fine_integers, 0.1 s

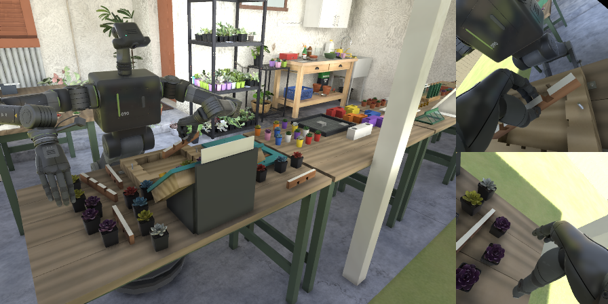R 552 -383 163, 0 0 -100, 100 0 0, 96, tips 15 -12 123, 21 106 124, 4 106 125, -13 107 122, -28 104 102. L 334 141 139, -20 -8 -98, 90 38 -21, 9, tips 16 -36 124, 24 -60 125, 7 -60 125, -10 -43 56, -22 -42 51. Base. Camera 1403 -457 627, -72 56 -41, 60 80 3
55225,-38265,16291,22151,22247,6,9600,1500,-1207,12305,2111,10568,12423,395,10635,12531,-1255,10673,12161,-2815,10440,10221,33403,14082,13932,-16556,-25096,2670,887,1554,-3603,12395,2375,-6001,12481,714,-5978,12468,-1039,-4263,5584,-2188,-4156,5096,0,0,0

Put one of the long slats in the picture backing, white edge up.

55252,-38297,16304,22150,22250,18,9600,1492,-1200,12307,2112,10562,12425,393,10631,12533,-1256,10666,12164,-2815,10434,10224,33873,10066,13133,-18618,-23415,2668,0,1714,-5315,11720,2245,-5219,12207,614,-5009,11999,-1015,-4255,5581,-2130,-4110,5179,6,4,2
